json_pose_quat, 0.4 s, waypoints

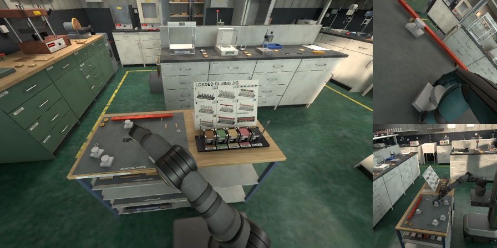R 569 317 21, 0 0 -100, 99 -11 0, 45, tips 13 10 104, 18 68 105, 3 68 105. Base. Camera 23 151 632, 74 -8 -67, -10 -99 0
{"arm": {"position": [0.569, 0.317, 0.021], "rotation": [0.001, 0.745, 0.667, 0.000], "gripper": 0.045, "thumb": [0.013, 0.010, 0.104], "index": [0.018, 0.068, 0.105], "middle": [0.003, 0.068, 0.105]}, "base": [0.000, 0.000, 0.000]}

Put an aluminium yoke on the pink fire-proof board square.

{"arm": {"position": [0.568, 0.303, 0.074], "rotation": [-0.002, 0.744, 0.668, 0.000], "gripper": 0.030, "thumb": [0.014, 0.028, 0.102], "index": [0.018, 0.057, 0.104], "middle": [0.003, 0.061, 0.104]}, "base": [0.000, -0.001, 0.000]}
